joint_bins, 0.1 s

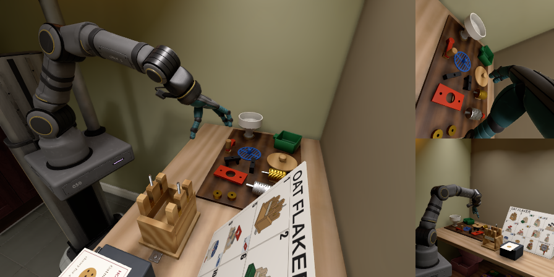R joints -36 25 -25 80 44 51 -81, 552 220 191, 24 -9 -97, 32 95 0, 81, tips 12 -22 97, 18 101 97, 3 101 99. Torso joints 528. Base. Camera 828 -175 453, -51 69 -51, 81 58 -2

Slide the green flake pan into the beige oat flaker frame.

128 129 128 127 128 128 128 255 128 128 128 128 128 128 128 128 128 128 130 129 129
